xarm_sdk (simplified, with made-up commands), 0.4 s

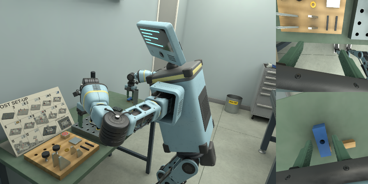R 583 -453 6, 0 1 -100, -100 4 0, 44. L 378 402 208, 13 -2 -99, -22 -98 0, 80. Base. Camera -217 1086 719, 40 -85 -35, -89 -45 6
right.set_servo_cartesian([583.2, -452.7, 6.2, 179.9, 0.5, -92.6])
right.set_gripper_position(339)
left.set_servo_cartesian([378.0, 401.8, 208.4, -179.7, -7.8, -12.5])
left.set_gripper_position(616)
base.move(0.0, 0.0, 0.0)

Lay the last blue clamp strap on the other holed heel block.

right.set_servo_cartesian([583.3, -452.7, -4.8, 180.2, 0.1, -92.5])
right.set_gripper_position(30)
left.set_servo_cartesian([378.1, 401.9, 208.3, -179.7, -7.8, -12.5])
